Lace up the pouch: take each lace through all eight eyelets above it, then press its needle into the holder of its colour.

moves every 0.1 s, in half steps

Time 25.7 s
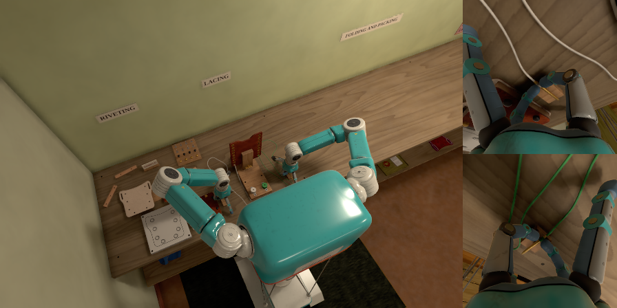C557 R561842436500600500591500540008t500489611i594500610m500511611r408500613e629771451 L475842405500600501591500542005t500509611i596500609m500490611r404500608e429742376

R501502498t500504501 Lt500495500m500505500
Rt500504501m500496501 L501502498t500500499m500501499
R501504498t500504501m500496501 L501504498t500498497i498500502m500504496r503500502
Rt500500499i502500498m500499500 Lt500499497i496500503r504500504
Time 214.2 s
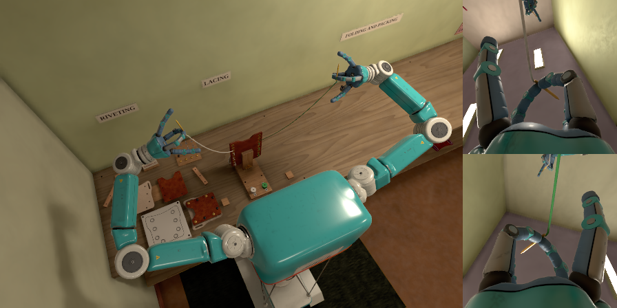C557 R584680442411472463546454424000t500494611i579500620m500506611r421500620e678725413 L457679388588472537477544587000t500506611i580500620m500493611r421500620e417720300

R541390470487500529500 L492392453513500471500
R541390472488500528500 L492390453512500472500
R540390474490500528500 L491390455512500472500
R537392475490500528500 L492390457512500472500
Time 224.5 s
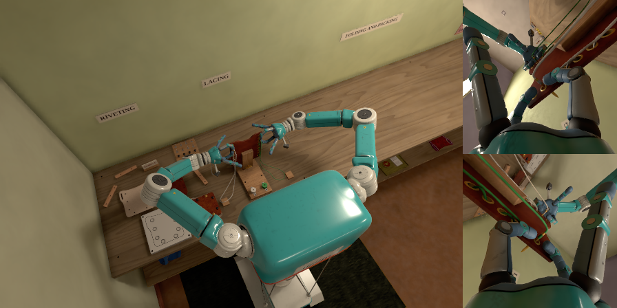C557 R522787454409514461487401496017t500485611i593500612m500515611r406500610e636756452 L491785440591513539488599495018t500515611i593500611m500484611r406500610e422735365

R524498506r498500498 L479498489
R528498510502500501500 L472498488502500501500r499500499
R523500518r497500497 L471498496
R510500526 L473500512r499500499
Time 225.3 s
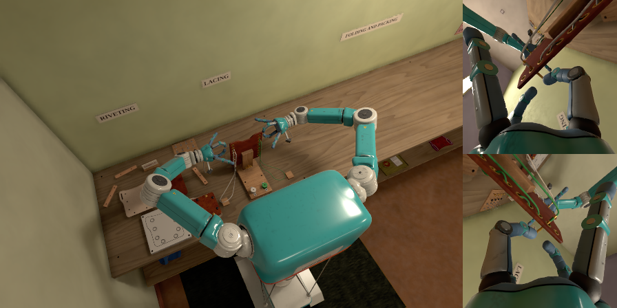C557 R526786462409514462487401496017t500484611i593500612m500515611r406500610e636756452 L482785444591513539488599495018t500516611i593500612m500484611r404500608e422736365

R501502498
Rr497500497
hold
R494502498500494500500 L506502502500504500500
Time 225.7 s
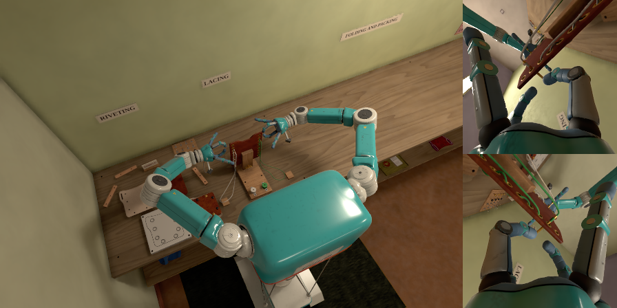C557 R526786462409514462487401496017t500484611i593500612m500515611r406500610e636756452 L482785444591513540488599495018t500516611i593500612m500484611r404500608e422736365

R487502494500486500500 L515502506500514500500
R479502493500480500500 L523502512502522501500
R474502491500478500500 L527502514502524501500
R476502490502478501500 L526502511500522500500
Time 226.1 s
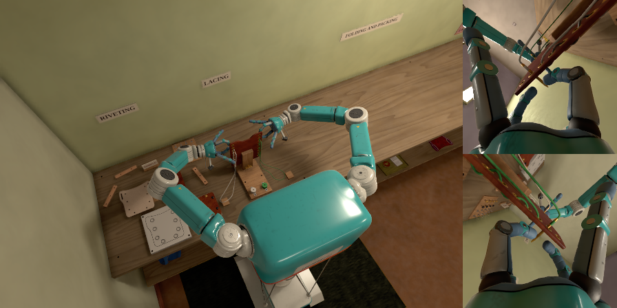C557 R521787460416514448488401494017t500484611i593500612m500515611r406500610e628757454 L487785446596513525487599498018t500516611i593500612m500484611r404500608e427738372

R480502491502482501500 L520502509500518500500
R487500494500488500500 L514502504500514500500
R493502495500492500500 L508502501500508500500e515500515
R497502497 L504502500e509498510
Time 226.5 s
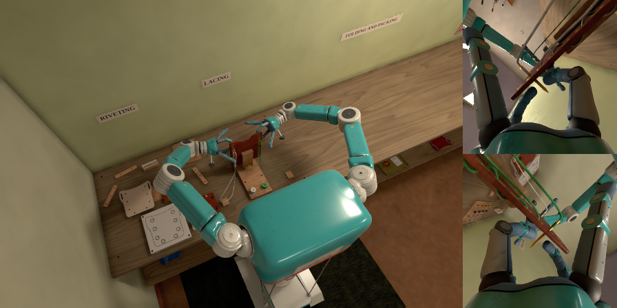C557 R519787459421514441489401492017t500484611i593500612m500515611r406500610e620758455 L489785447598513516487599498018t500516611i593500612m500484611r404500608e431740378

hold
L501500498
Rt500504500i504500497m500495500r498500498 Lt500496500m500504500
Rt500505500 Lt500495500m500505500
Rt500505500m500495500 Lm500505500
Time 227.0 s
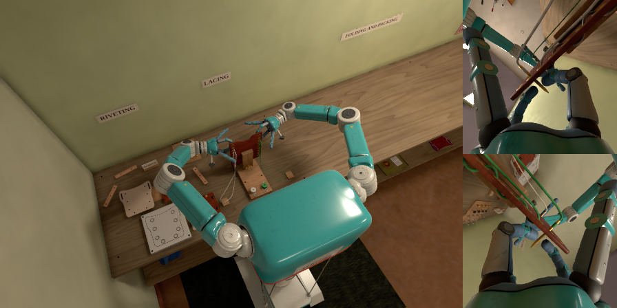C557 R519787459420514441489401492012t500487611i595500610m500513612r406500611e620758455 L489785447598513516487599499013t500513611i593500612m500487611r404500608e432739378

Rt500505500m500494500 Lt500495500m500505500
Rt500505500m500494500 Lt500495500m500505500
Rt500505500m500494500 Lt500495500m500505500
Rt500505500m500494499 Lt500495500m500505500
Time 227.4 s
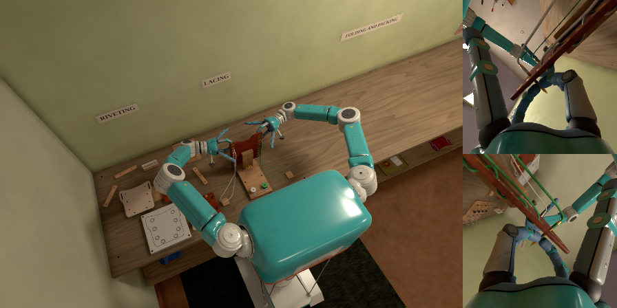C557 R519787459420514441489401492000t500494612i596500609m500506612r406500611e620758455 L489785447598513516487599499001t500507611i593500611m500492612r404500608e432739378

Rt500501498i499500501m500497497r498500498 Lt500499499m500502498
Rt500502498i498500502m500497497r499500499 Li502500498m500503497r502500502
Ri497500502r500500499 Lt500498498i501500499m500504497
Rt500502499 Lm500503499r503500503
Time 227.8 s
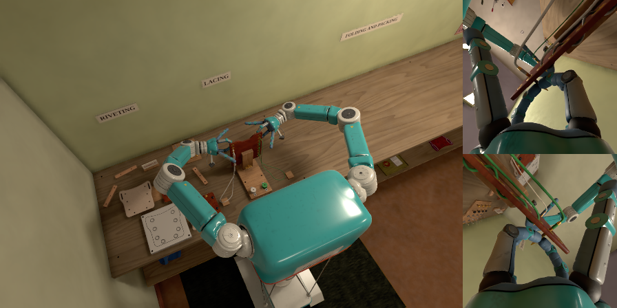C557 R519787459420514441489401492000t500494611i594500611m500506612r408500613e620758455 L489785447598513516487599499000t500506611i592500612m500493611r405500609e432739378

Ri498500501r499500499 Li501500499r504500503
Ri497500502 Li501500499r504500504
hold
Lr502500502
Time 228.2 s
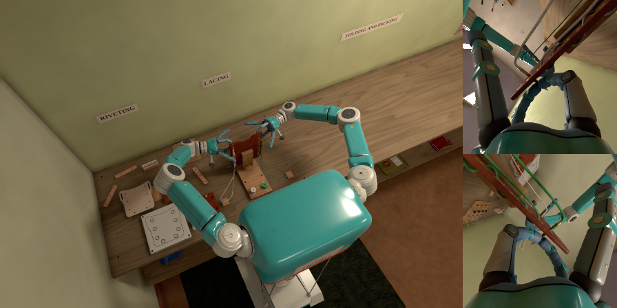C557 R519787459420514441489401492000t500494611i591500612m500506612r410500614e620758455 L489785447598513516487599499000t500506611i590500613m500493612r408500612e432739378

hold
Lr499500499
hold
hold
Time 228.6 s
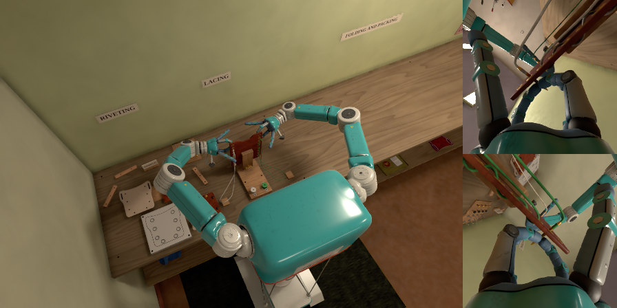C557 R519787459420514441489401492000t500494611i590500613m500506612r410500614e620758455 L489785447598513516487599499000t500506611i590500614m500493612r410500614e432739378

hold
hold
hold
hold
hold
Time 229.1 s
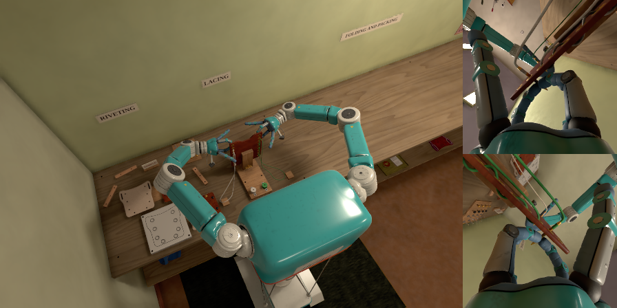C557 R519787459420514441489401492000t500494611i590500613m500506612r409500613e620758455 L489785447598513516487599499000t500506611i590500614m500493612r410500614e432739378

R497500501500508500500 L499500502500492500500
R495500507500516500500 L497498507500482500500
R494500513500522500500 L494498513500476500500
R493500517500526500500 L493502517500474500500
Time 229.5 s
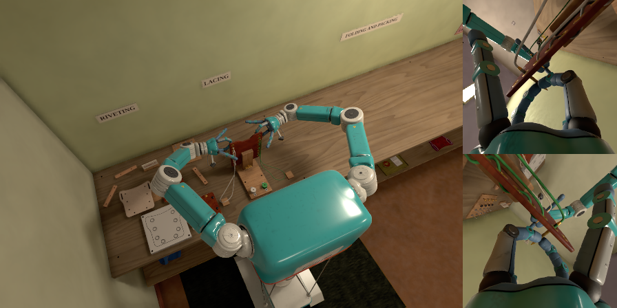C557 R517787461415514449488401494000t500494611i590500613m500506612r409500613e623757454 L488785450595513527487599497000t500506611i590500614m500493612r410500614e429738375

R493500521500524500500 L490504522500478500500
R492500523500516500500 L488502523500482500500
R493500525500510500500 L486500522
R499502523 L484500517
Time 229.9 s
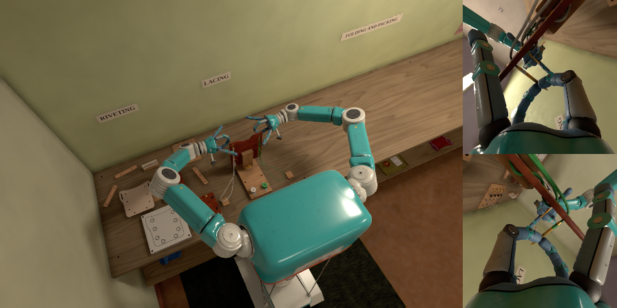C557 R515786468409514462487401496000t500494611i590500613m500506612r409500613e625758454 L485785456591513539488599495000t500506611i590500614m500493612r410500614e428739374

R505502518 L485502509
R509502510 L487502501
R509500500 L492500492
R510500491 L497500486
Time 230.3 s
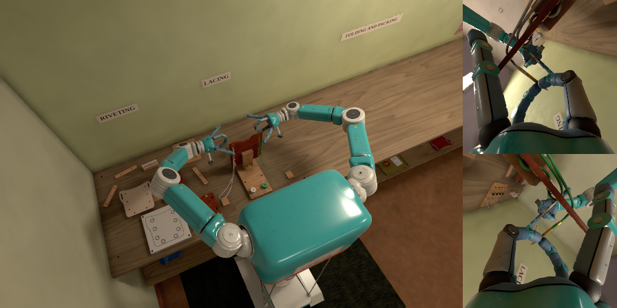C557 R517787470409514462487401496000t500494611i590500613m500506612r409500613e625758454 L483785456591513539488599495000t500506611i590500614m500493612r410500614e428740374

R512500483 L504500480
R511502479 L508500477
R510502476 L510500476
R511500474 L512502472e492488488
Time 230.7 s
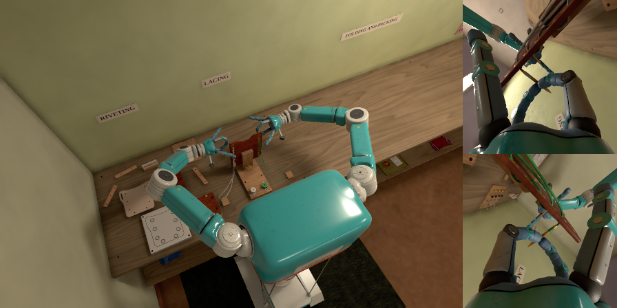C557 R519787466409514462487401496000t500494612i590500613m500506612r409500613e628758453 L484785452591513539488599495000t500506611i590500613m500493612r410500614e426738371

R511500474 L512500472e494486489
R510500476 L510500476
R508500482 L508502482
R506502487 L506500487
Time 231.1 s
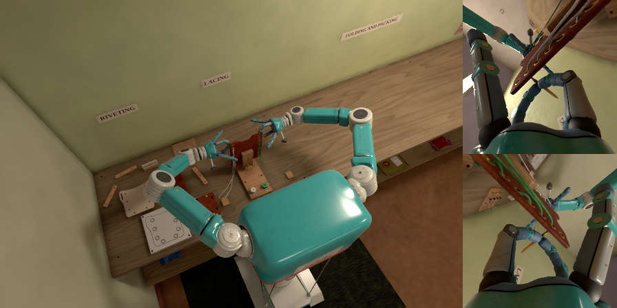C557 R521786462409514462487401496000t500494612i590500613m500506612r409500613e632757453 L486785448591513539488599495000t500506611i591500613m500493612r410500614e424736369

hold
hold
R502500496 L502502496
hold
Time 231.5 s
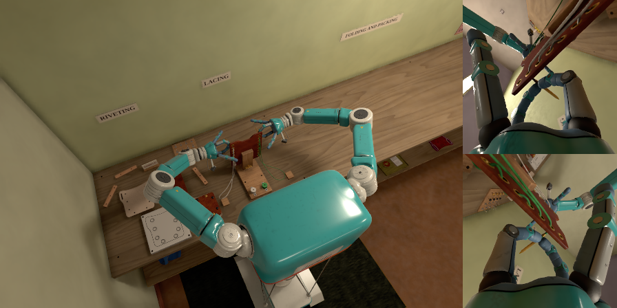C557 R521787462409514462487401496000t500494612i590500613m500506612r409500613e632757453 L486785447591513539488599495000t500506611i591500613m500493612r410500614e424736369

hold
hold
hold
hold
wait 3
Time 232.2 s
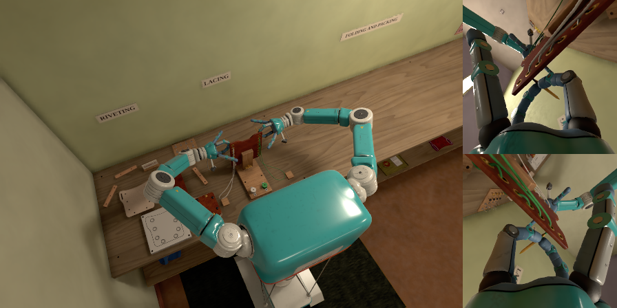C557 R521786462409514462487401496000t500494612i590500613m500506612r408500613e632757453 L486785447591513539488599495000t500506611i591500613m500493612r410500614e424736369

hold
hold
hold
hold
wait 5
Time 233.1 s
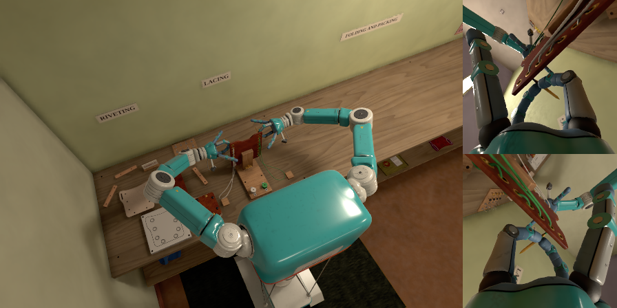C557 R521786462409514462487401496000t500494612i590500613m500506612r408500613e632757453 L486785447591513539488599495000t500506611i591500613m500493612r409500613e424736369

hold
hold
hold
R504498511501500498500t500503497i499500501r499500499 L488496503501500503500t500497498i501500499m500505497
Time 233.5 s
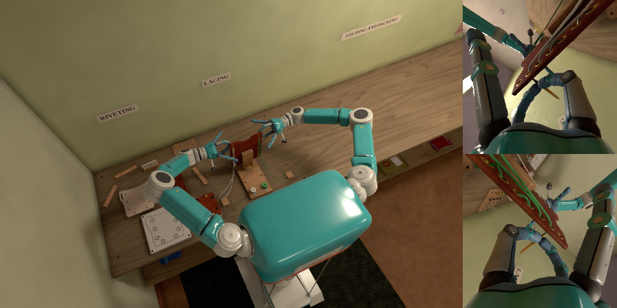C557 R521786462409514462487401496000t500494612i590500613m500506612r408500613e632757453 L486785447591513539488599495000t500506611i591500613m500493612r409500613e424736369

R511492524504500495500t500504496i498500502m500495497r501500501e494478504 L474492509500500504500t500496497i499500500m500506496r500500499
R523480532511498494500i496500503r502500502e504462500 L460480507504500511500i498500501r501500501
R534466537524496495500i494500504m500494497r503500502e512454498 L449468502513502521500i498500501r502500501
R538452532545490502500i494500504e515450496 L450452496532508531500r501500501
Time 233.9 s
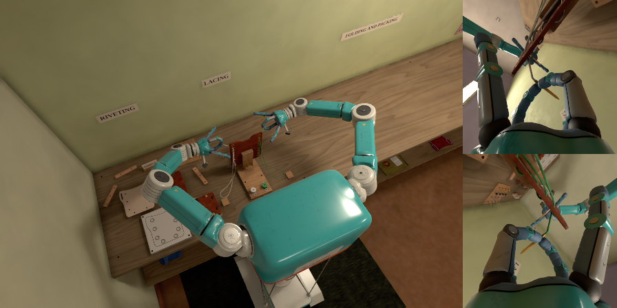C557 R527781469410522462484403482000t500494611i586500616m500506612r412500615e633750453 L476779448590521539476597503000t500506611i585500617m500494612r412500615e424731367

R540444524562484507500i494500503r502500502 L456446490549516539500i501500499r501500501
R537436520570480515500i495500503r504500502 L459436489559520541500r503500502
R537436516572478520500 L462436486564522539500r501500501
R536436511570478526500i498500502m500495496r501500500 L466436483566522533500e489474465
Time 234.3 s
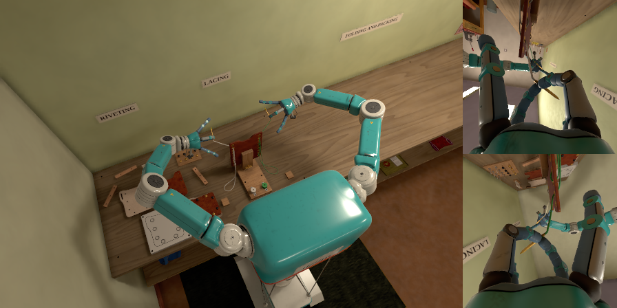C557 R535767474412531463502425434000t500494611i581500619m500506612r418500619e638742451 L467766446587530538453574548000t500506611i583500619m500494612r413500616e422724359

R536436507569478528500 L469436480568524529500i503500498r501500500e490478463
R535440504568476529500 L473438477568524529500r501500500
R534440502568476529500i501500499 L475438476568524529500
R533438499568476529500 L478438475568524529500r504500502
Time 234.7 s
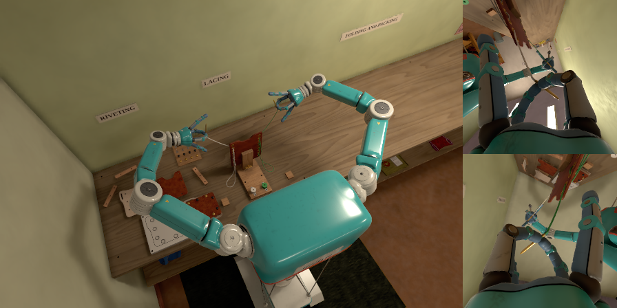C557 R541755476412530463525464410000t500494611i580500620m500506612r418500619e644740448 L462754442587531538453535581000t500506611i584500618m500494612r415500617e419720351

R535434495569476528500 L479434473569524528500r505500503
R538426493569476528500i499500500 L479426469569524528500e493484462
R542416490564478528500 L478418464564522528500r504500502
R547404488550482526500 L478402460552518520500
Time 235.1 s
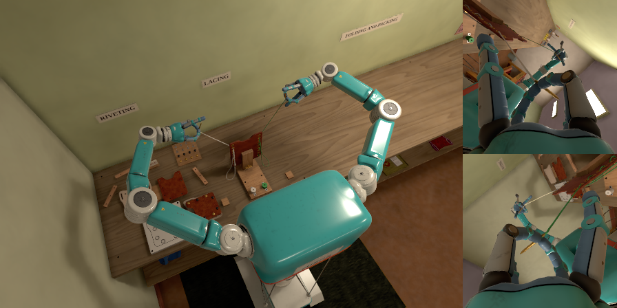C557 R550739475412530463544518412000t500494611i580500620m500506612r418500619e648737446 L457737435587530539466480592000t500506611i584500618m500494612r419500619e417717343

R551394483534488521500 L477392453537512510500
R551390474518492525500e528470475 L481388448530508496500
R551390468506496531500 L486390442529504482500
R551392463499498539500 L491392440528502471500e493498447
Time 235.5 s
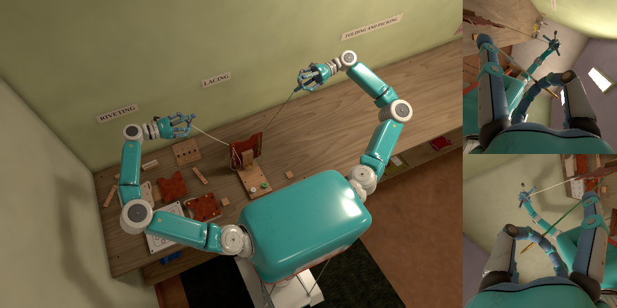C557 R561714470410519462543541420000t500494611i579500620m500506612r418500619e655732441 L452713424590519540471456585000t500506611i584500618m500493612r421500620e416715332

R549392462494498543500 L494392439526502465500e494500449
R548392464492500544500 L492390442525500463500e496504455
R545392467490500544500 L490392448523500462500e497504462
R542388473487500540500 L488388453520500463500e500500474
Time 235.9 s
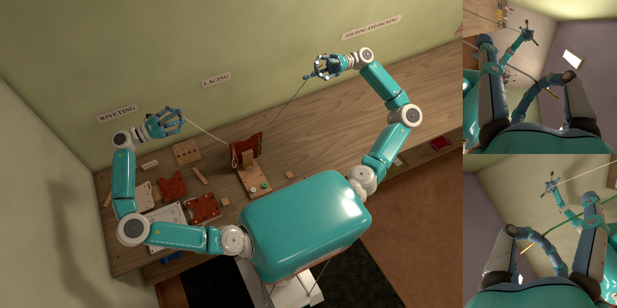C557 R572686462409483462526549417000t500494611i579500620m500506612r418500619e662731435 L450684410590483540457450575000t500506611i585500618m500493612r421500620e415716322

R539386480487500536500 L485386459515500465500e503494484
R538384484486500533500 L485384463514500469500e505492489
R538382484486500531500 L485382463514500469500e505486498
R537384485486500531500 L485382465514500469500
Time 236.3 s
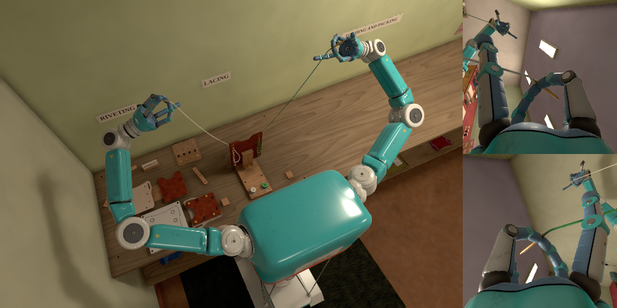C557 R581659459416458465514545412000t500494611i579500620m500506612r418500619e662729434 L447657402583458536446454570000t500506611i585500618m500494612r421500620e416714320

R534384486487500529500 L485382469513500471500
R533382490487500529500 L484382471513500471500
R531382494489500530500 L485384474513500471500
R527392494490500528500 L485392478512500472500e518470523
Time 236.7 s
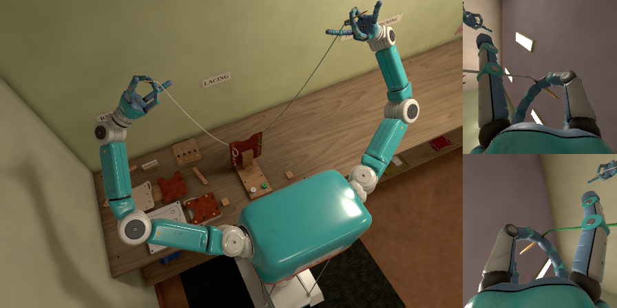C557 R588632457428437470505539408000t500494611i579500620m500506612r418500619e656723437 L443631396572438531437460566000t500506611i585500618m500494612r421500620e418710323

R521408496490500522500 L487406484510500478500
R516434498493500517500 L490432487507500483500
R509462500496500509500 L496460494504500491500
R493490501500500500500 L504490506500498500500
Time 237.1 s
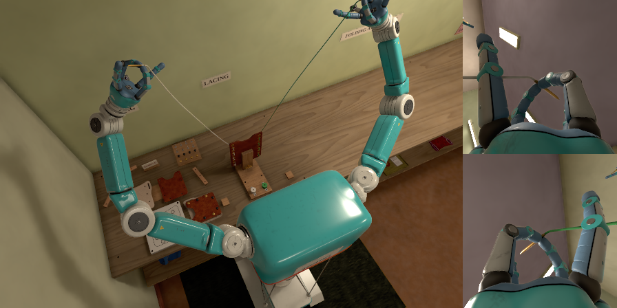C557 R590619458435430473502535406000t500494611i579500620m500506612r418500619e649717438 L441618394565430528433464565000t500506611i585500618m500494612r421500620e421705328

R475512502503500493500 L515514520497498507500
R450534509507500483500 L528534541493500517500
R428550515510500476500 L539550561490500524500
R413564519513500471500 L547566577487500529500
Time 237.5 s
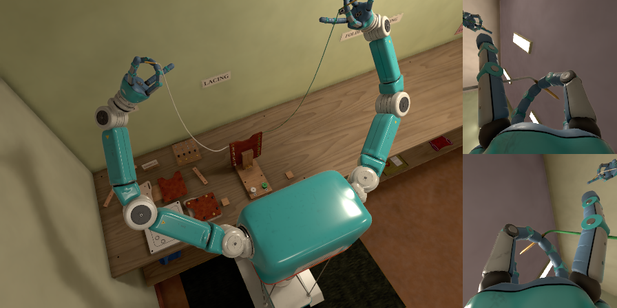C557 R578628460426441469507540409000t500494611i579500620m500506612r418500619e645716440 L448626405574441532438459567000t500506611i585500618m500494612r421500620e423704332

R406576520512502466500 L552576581486500533500
R406582520512502466500e467490510 L551582579486500533500e518488543
R413586519514500469500e465492511 L548588575486500533500e519490541
R419592517514498469500 L544594569486500531500e516498539
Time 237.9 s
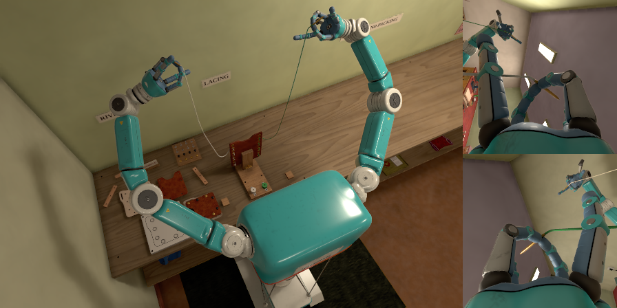C557 R557646465414464464518546413000t500494611i579500620m500506612r417500619e638715442 L458645423586465537449452572000t500506611i585500618m500493612r421500620e426702342

R426600520513500471500 L537600566487500529500e510504537
R436606522514502473500 L529608558490500528500e504508530
R447612521515502476500 L524612550494500528500e500514524
R459616519523502482500 L516616544503498529500e497520523
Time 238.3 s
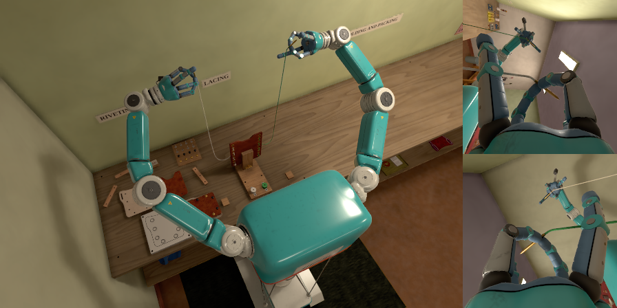C557 R544670470409486462526551418000t500494611i579500620m500506612r417500619e634718446 L464669436591486539460447575000t500506611i585500618m500493612r421500620e427704349

R463620521534502486500 L511618540514496532500e492524518
R467620521544502493500 L508622536526498535500e491526520
R471620518549500497500 L506622531533500538500
R476622516554500502500 L506624527538500538500
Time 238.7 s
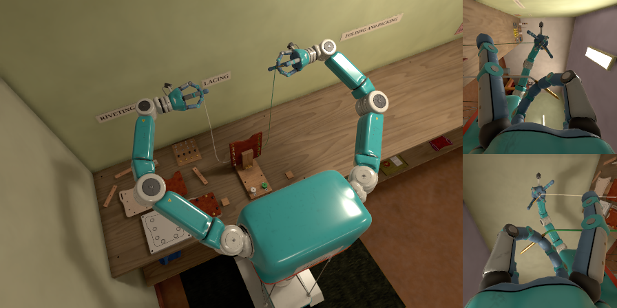C557 R536698474408503461528575440000t500494611i579500620m500506612r417500619e632727449 L466696445592503540476424561000t500506611i585500618m500493612r421500620e425710353

R478624515555498504500 L507624525541502535500
R480624511551496507500 L506624520542504533500e486540513
R482626507549494508500 L506626516541504531500e484542511
R486626503544496510500 L509626510535504524500e483548508
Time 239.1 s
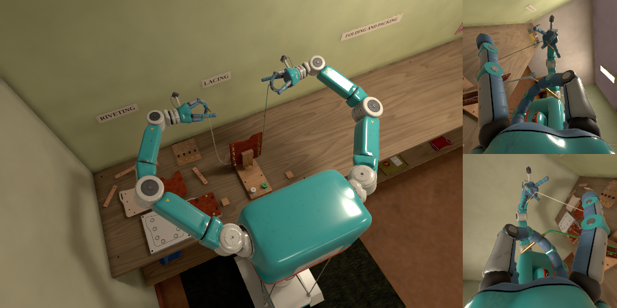C557 R532725477409512461524593473000t500494611i579500620m500506612r417500619e633739452 L467724450591513540498406535000t500506611i585500618m500493612r421500620e421720355

R488626497536496511500 L511628505531506518500e483556508
R491622496532496512500 L510624502531506514500e485558509
R494620498528496512500 L508620501529504513500e487558505
R495616496524496510500 L507616499524504510500e491558507
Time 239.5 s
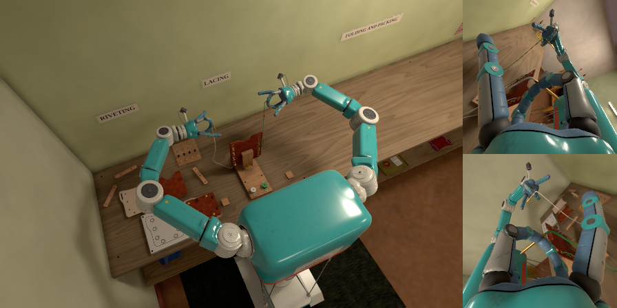C557 R530752477409513461516599495000t500494611i579500620m500506612r417500619e635755452 L469751451591513540508401513000t500506611i585500618m500493612r421500620e418733357

R494612493521496507500 L509610500520504509500
R490604493514498504500 L512604503513502506500
R483598493507500503500 L517598505507500503500
R472580488e479538498 L531580509
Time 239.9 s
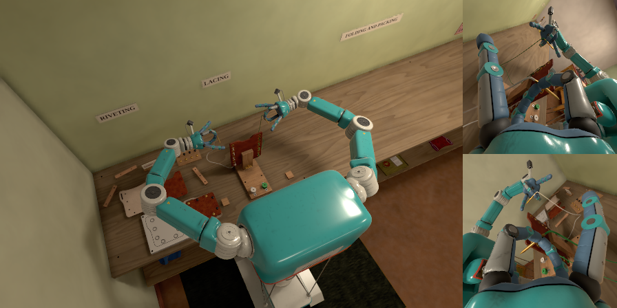C557 R528772476409513461512599504000t500494611i579500620m500506612r417500619e633769451 L471770452591513540512401505000t500506611i585500618m500493612r421500620e417746360

R462560481e473524501 L540560513
R459532480 L542534514
R462518481 L540516513499500502500
R468506484 L534506512
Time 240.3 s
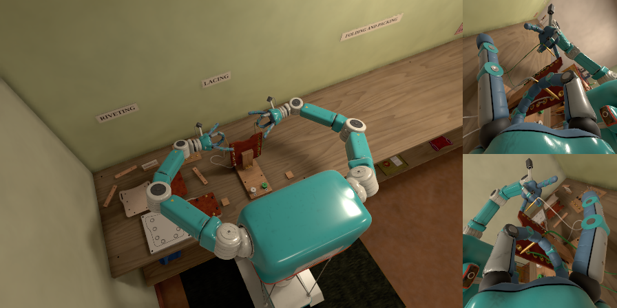C557 R518781471409513461512599505000t500494611i579500620m500506612r417500619e627773451 L481779456591513540513401505000t500506611i585500618m500493612r421500620e420752365

R475502487 L526502509e511494516
R487500490 L515500505
hold
hold
